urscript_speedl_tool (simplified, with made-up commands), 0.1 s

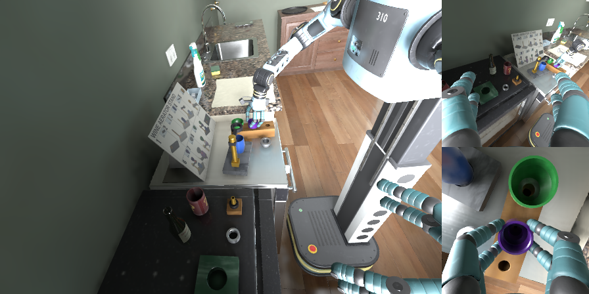R 68 601 808, -25 97 -7, -26 0 97, 30, tips 19 -22 131, 19 24 131, -19 25 131, -19 -24 131. L 147 277 112, -63 36 68, 70 -11 71, 112, tips 19 66 131, 19 -66 131, -19 -66 131, -19 66 131. Base. Camera 677, -10 67 73, 99 15 0

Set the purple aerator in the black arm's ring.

right: speedl(in_tool([0.048, -0.009, -0.142, 0.00, 0.00, 0.00]), a=5)
right: rq_move(220)
right: set_thumb([0.000, 0.000, 0.000])
right: set_index([0.000, 0.000, 0.000])
right: set_middle([0.000, 0.000, 0.000])
right: set_ring([0.000, 0.000, 0.000])
left: speedl(in_tool([0.000, 0.000, 0.000, 0.00, 0.00, 0.00]), a=5)
left: rq_move(0)
left: set_thumb([0.000, 0.000, 0.000])
left: set_index([0.000, 0.000, 0.000])
left: set_middle([0.000, 0.000, 0.000])
left: set_ring([0.000, 0.000, 0.000])
set_base([0.000, 0.000, 0.00])
